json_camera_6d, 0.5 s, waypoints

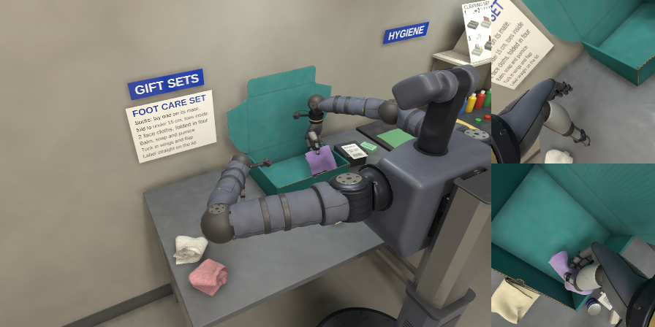R 319 -50 1547, 33 94 -8, -30 19 94, 6, tips 21 39 124, 21 60 125, 4 59 125, -13 55 122, -28 57 110. L -27 101 1315, 3 81 58, 28 55 -79, 96, tips 15 13 123, 21 -106 124, 4 -106 125, -13 -107 121, -27 -101 104. Base. Camera 1809, -3 -81 -58
{"right": {"position": [0.319, -0.050, 1.547], "rotation": [-0.895, 0.284, -0.344, -0.299, 0.189, 0.935], "gripper": 0.006, "thumb": [0.021, 0.039, 0.124], "index": [0.021, 0.060, 0.125], "middle": [0.004, 0.059, 0.125], "ring": [-0.013, 0.055, 0.122], "little": [-0.028, 0.057, 0.110]}, "left": {"position": [-0.027, 0.101, 1.315], "rotation": [0.960, -0.185, 0.213, 0.280, 0.551, -0.786], "gripper": 0.096, "thumb": [0.015, 0.013, 0.123], "index": [0.021, -0.106, 0.124], "middle": [0.004, -0.106, 0.125], "ring": [-0.013, -0.107, 0.121], "little": [-0.027, -0.101, 0.104]}, "base": [0.000, 0.000, 0.000]}

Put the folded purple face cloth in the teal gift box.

{"right": {"position": [0.296, -0.024, 1.643], "rotation": [-0.895, 0.285, -0.344, -0.397, -0.154, 0.905], "gripper": 0.000, "thumb": [0.018, 0.054, 0.117], "index": [0.020, 0.050, 0.121], "middle": [0.004, 0.055, 0.123], "ring": [-0.013, 0.055, 0.122], "little": [-0.028, 0.056, 0.110]}, "left": {"position": [-0.026, 0.101, 1.315], "rotation": [0.960, -0.185, 0.213, 0.280, 0.552, -0.786], "gripper": 0.096, "thumb": [0.015, 0.012, 0.123], "index": [0.021, -0.106, 0.124], "middle": [0.004, -0.107, 0.125], "ring": [-0.013, -0.106, 0.121], "little": [-0.028, -0.105, 0.102]}, "base": [0.000, 0.000, 0.000]}
